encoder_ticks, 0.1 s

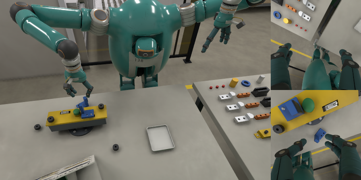R joints 75 103 -64 129 -80 80 -25, 331 -361 973, -1 -2 -100, -34 -94 2, 50, tips 0 -34 146, 12 33 147, -12 33 147. L joints 109 95 -61 128 -55 102 -2, 300 270 1152, 1 0 -100, 42 -91 1, 126, tips 0 75 145, 12 -74 147, -12 -74 147. Torso joints 471. Base. Camera 918 -227 1548, -70 15 -70, 19 98 2
2901,3220,1316,3518,1139,2961,1768,50,0,-34,146,12,33,147,-12,33,147,3292,3125,1357,3502,1420,3211,2030,126,0,75,145,12,-74,147,-12,-74,147,471,0,0,2048

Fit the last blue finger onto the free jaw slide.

2856,3254,1302,3557,1117,2908,2045,50,0,-34,146,12,33,147,-12,33,147,3293,3125,1357,3501,1419,3212,2030,126,0,75,145,12,-74,147,-12,-74,147,471,0,0,2048
